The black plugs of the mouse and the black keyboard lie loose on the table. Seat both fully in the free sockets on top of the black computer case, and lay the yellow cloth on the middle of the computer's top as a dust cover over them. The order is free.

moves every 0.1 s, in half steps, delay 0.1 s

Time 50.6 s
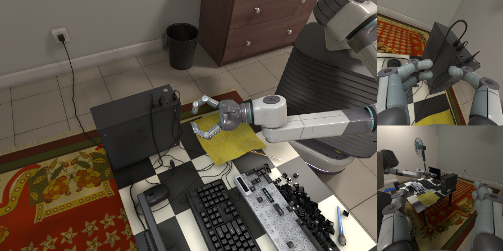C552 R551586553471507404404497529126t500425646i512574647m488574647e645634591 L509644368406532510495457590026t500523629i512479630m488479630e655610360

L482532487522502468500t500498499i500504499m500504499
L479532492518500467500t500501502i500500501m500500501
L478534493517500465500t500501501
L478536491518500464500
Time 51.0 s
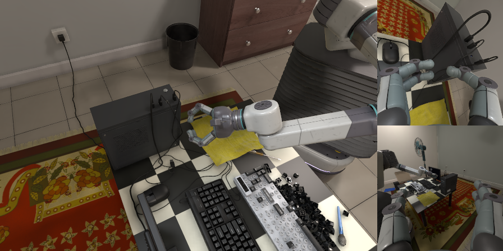C552 R551586553471507404404497529126t500425646i512574647m488574647e645634591 L505650365415549518486445582021t500520629i512481630m488481630e644594349

L478534491517500465500
L479534492515496467500e440448485
L482534495517492468500e451476491
L485534495515482469500e465488494
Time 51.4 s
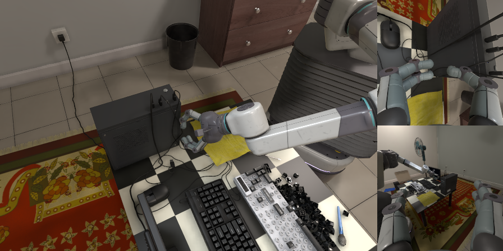C552 R551586553471507405404497529126t500425646i512574647m488574647e645634591 L502657364429566524470440575023t500521629i512481631m488481630e627579343

L489532497512476472500e469490496
L490532498511472474500e473490498
L490532498512472475500e473490498
L490532498511472476500e473492498
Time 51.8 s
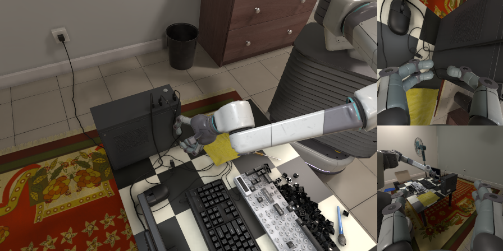C552 R551586553471507404404497529126t500425646i512574647m488574647e645634591 L500663364439577520447442562023t500521629i512481631m488481630e618579342

L490530501511472476500e472494499
L492532500511472476500e472502499
L492534500511472474500e477514499
L489530500511470474500e476522500
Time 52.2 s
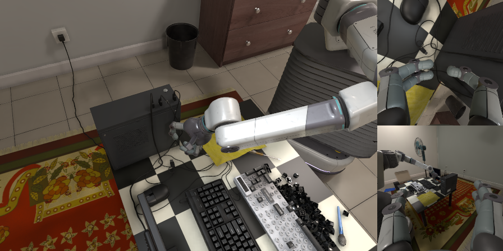C552 R551586553471507404404497529126t500425646i512574647m488574647e645634591 L498669364450585515426449544023t500521629i512481631m488481630e610580341

L492532500509470475500e480528502
L492532500511472476500e479532503
L489532500511472476500e481536504
L490532498511472476500e480536505
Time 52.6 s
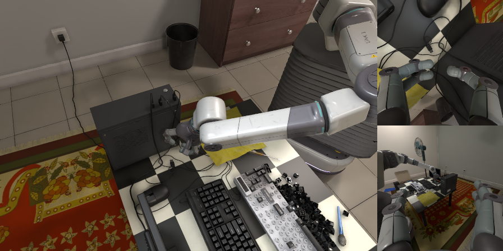C552 R551586553471507404404497529126t500425646i512574647m488574647e645634591 L497676363463592513411461523023t500521629i512481631m488481630e604587342

L489532500511472476500e474536507
L490534498509472475500e469520507
L490534501509472475500
L490530501511472476500
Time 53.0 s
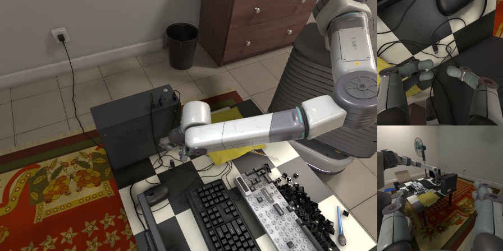C552 R551586553471507404404497529126t500425646i512574647m488574647e645634591 L496682363477596514403476501023t500521629i512481631m488481630e596594343

L492532500511474476500
L490530498511476479500
L492528500508478482500
L493522501506484486500
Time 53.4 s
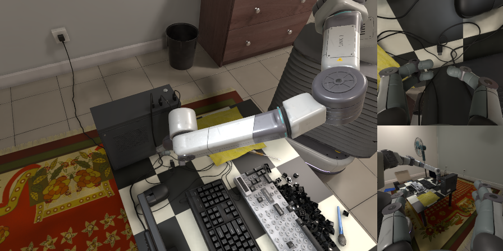C552 R551586553471507405404497529126t500425646i512574647m488574647e645634591 L494687363489598518402493481023t500521629i512481631m488481630e585594346

L494518500506488489500
L496512498
L496508498500498497500
L497506500
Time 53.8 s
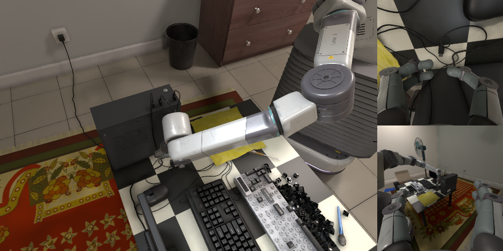C552 R551586553471507404404497529126t500425646i512574647m488574647e645634591 L494690363494598520404500474023t500521629i512481631m488481630e580594348

hold
hold
hold
L496530504502502496500
L493552510503502494500
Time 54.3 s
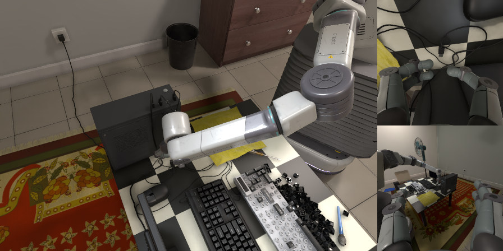C552 R551586553471507404404497529126t500425646i512574647m488574647e645634591 L494690364495598520404500473023t500521629i512481631m488481630e580593348

L491566511502502493500
L490566510502502493500
L491558505
L493544501
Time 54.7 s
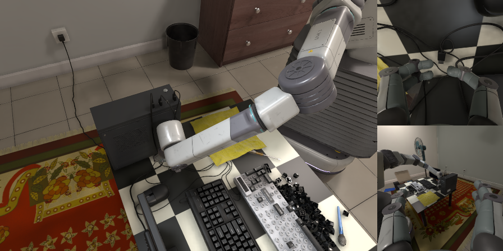C552 R551586553471507405404497529126t500425646i512574647m488574647e645634591 L493702366500598521403505475023t500521629i512481631m488481630e569592352

L496530498e490490507
hold
L496512498
hold
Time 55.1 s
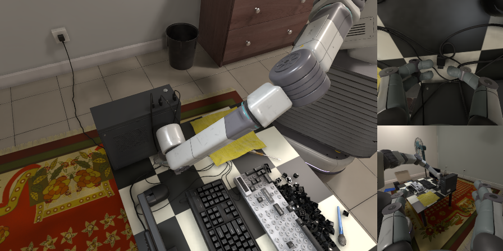C552 R551586553471507404404497529126t500425646i512574647m488574647e645634591 L493705366500598522403505475023t500521629i512481631m488481630e564590355

hold
hold
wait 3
L492512500
hold
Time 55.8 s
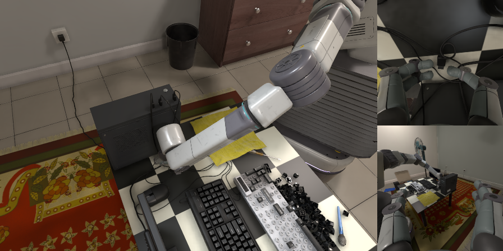C552 R551586553471507404404497529126t500425646i512574647m488574647e645634591 L493705366500598521403505475023t500521629i512481631m488481630e564590355

hold
hold
L494516500
L493518498501502499500
L492520500
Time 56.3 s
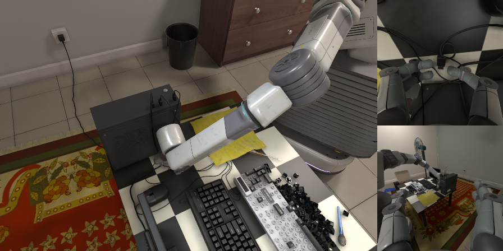C552 R551586553471507404404497529126t500425646i512574647m488574647e645634591 L493705366500598521403505475023t500521629i512481631m488481630e564590355

L492520500
L492520500
L492520497
L490518498
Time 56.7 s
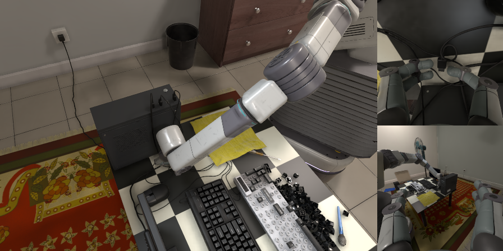C552 R551586553471507404404497529126t500425646i512574647m488574647e645634591 L493707366500598522403506476023t500521629i512481631m488481630e561588357

L492520497499500499500
L490520498
L490512498
L492510497501500499500
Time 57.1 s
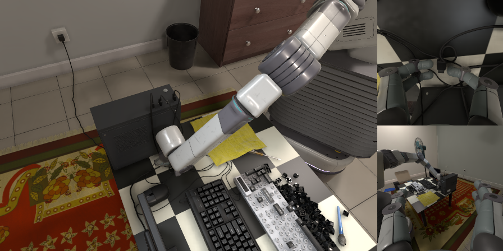C552 R551586553471507404404497529126t500425646i512574647m488574647e645634591 L493708366500598521403506476023t500521629i512480630m488481630e557585360

hold
Lt500501501
hold
L490514498
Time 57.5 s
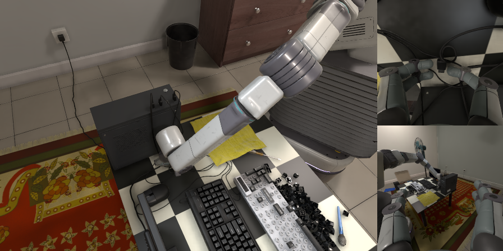C552 R551586553471507404404497529126t500425646i512574647m488574647e645634591 L493707366501598522403506476023t500521629i512480631m488481630e559586359

hold
L490514495
L490512493
L492512488499498499500
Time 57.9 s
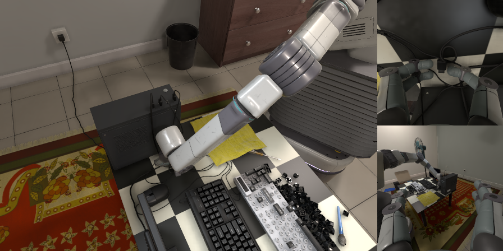C552 R551586553471507404404497529126t500425646i512574647m488574647e645634591 L493708365501598522403506476023t500521630i512480631m488481630e558586359

L493514487
L495514486
L493512487
hold
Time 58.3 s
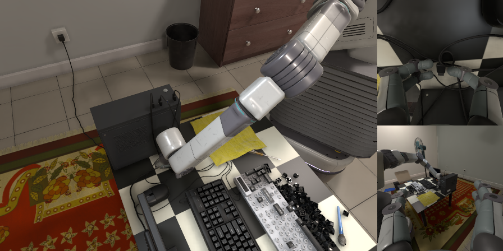C552 R551586553471507404404497529126t500425646i512574647m488574647e645634591 L494708363501598521403506475024t500521630i512480631m488481630e559587358

hold
L490514498
hold
hold
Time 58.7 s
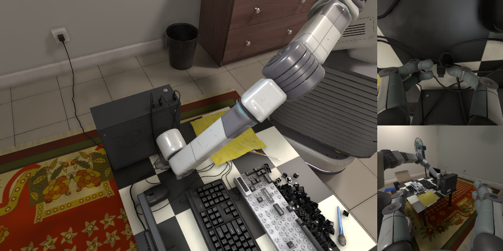C552 R551586553471507404404497529126t500425646i512574647m488574647e645634591 L494708362501598521403506475024t500521630i512480631m488481630e560587358

hold
hold
L491514505501496504500
L490512507501494507500e555542468
L487512501500494506500e540532479
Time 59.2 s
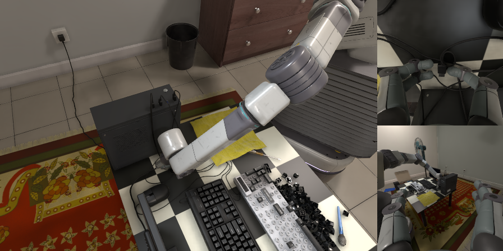C552 R551586553471507404404497529126t500425646i512574647m488574647e645634591 L494708363498598521404504473023t500521630i512481630m488481630e562589356

Li500499501e513510493
L492512500
L493512498
hold
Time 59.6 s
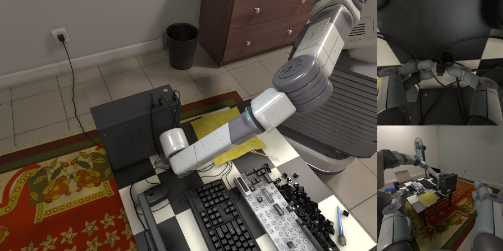C552 R551586553471507404404497529126t500425646i512574647m488574647e645634591 L494708363496598521404503472024t500521630i512481630m488481630e567593354

hold
Lt500497500i500502501m500503501
Lt500494499i500504500m500505500
hold
Li500505501m500505500
Lt500497500i500504501m500505500
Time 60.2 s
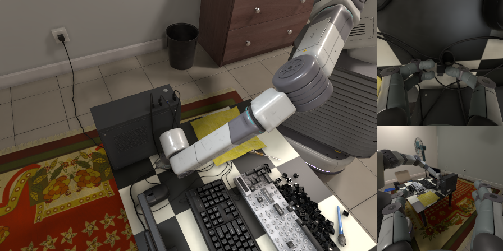C552 R551586553471507404404497529126t500425646i512574647m488574647e645634591 L494708363497598521404503472016t500517629i512483630m488484631e567593354

Li500504501m500505500
L492516500t500501500i500500501m500501500
L492518500t500498498i500502499m500502498
L492520500t500494496i500505498m500505497
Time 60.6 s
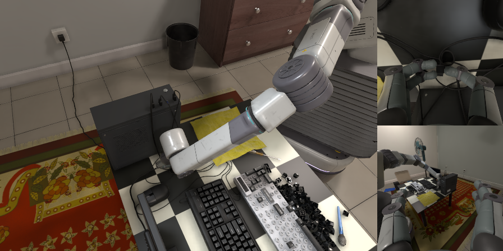C552 R551586553471507404404497529126t500425646i512574647m488574647e645634591 L494708363496598521404503472012t500516630i512486630m488487631e567593354

L492520500t500491495i500506497m500507496
L492520500
L492520500i500506499m500507497
hold
